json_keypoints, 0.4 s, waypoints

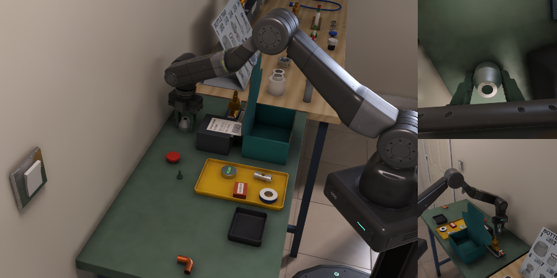R 464 -552 23, 0 0 -100, -65 76 0, 44. Base. Camera 902 676 887, -32 -75 -58, -93 37 4
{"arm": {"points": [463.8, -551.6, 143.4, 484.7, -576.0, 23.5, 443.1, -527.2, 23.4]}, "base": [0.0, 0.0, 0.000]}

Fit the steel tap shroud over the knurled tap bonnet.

{"arm": {"points": [464.0, -551.3, 157.1, 481.6, -571.8, 37.1, 446.5, -530.6, 37.1]}, "base": [0.1, 0.1, 0.000]}
